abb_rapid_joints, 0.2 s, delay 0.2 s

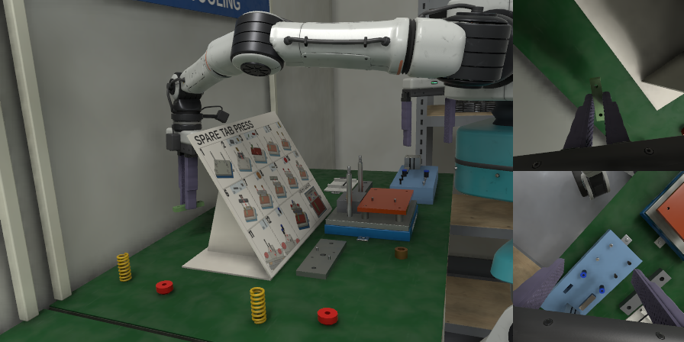R joints 111 58 -106 126 -79 85 -84, 358 -226 162, -1 2 -100, 51 86 1, 109. L joints 99 35 -119 52 106 -76 97, 605 388 89, 1 9 -100, -99 11 0, 15. Torso joints 337. Base. Camera -244 907 370, 74 -64 -22, -66 -75 -6
T_ROB_R: MoveAbsJ [110.8,58.4,-105.7,125.9,-78.9,84.8,-84.1], vmax, fine, tool0;
T_ROB_R: g_MoveTo 109.3;
T_ROB_L: MoveAbsJ [98.9,35.5,-119.4,51.8,106.0,-76.4,96.8], vmax, fine, tool0;
T_ROB_L: g_MoveTo 14.7;
Set_torso [337.0];
Set_base [0.0,0.0,0.0];

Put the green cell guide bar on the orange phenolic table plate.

T_ROB_R: MoveAbsJ [111.1,59.2,-105.6,125.5,-80.0,86.1,-89.8], vmax, fine, tool0;
T_ROB_L: MoveAbsJ [107.2,35.8,-119.1,52.7,107.8,-84.7,95.9], vmax, fine, tool0;
T_ROB_L: g_MoveTo 0.0;
Set_torso [336.1];
